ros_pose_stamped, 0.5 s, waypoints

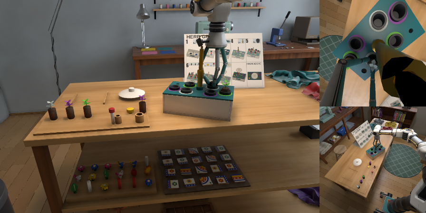R 560 -616 114, 0 -1 -100, 99 -13 0, 23, tips 0 -17 200, 16 9 199, -16 9 199. Base. Camera -301 -303 408, 91 -9 -41, -11 -99 -2
pose: {position: {x: 0.5604, y: -0.6156, z: 0.1136}, orientation: {x: 0.753, y: 0.658, z: -0.002, w: 0.002}}
gripper: {position: 0.0228}
thumb: {thumb_x: 0.0000, thumb_y: -0.0168, thumb_z: 0.1995}
index: {index_x: 0.0155, index_y: 0.0088, index_z: 0.1992}
middle: {middle_x: -0.0163, middle_y: 0.0091, middle_z: 0.1986}
base: {forward: 0.0000, left: 0.0000, turn_left: 0.000}

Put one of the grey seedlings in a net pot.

pose: {position: {x: 0.5603, y: -0.6158, z: 0.1126}, orientation: {x: 0.753, y: 0.658, z: -0.003, w: 0.001}}
gripper: {position: 0.0275}
thumb: {thumb_x: 0.0000, thumb_y: -0.0196, thumb_z: 0.1993}
index: {index_x: 0.0171, index_y: 0.0094, index_z: 0.1991}
middle: {middle_x: -0.0186, middle_y: 0.0107, middle_z: 0.1988}
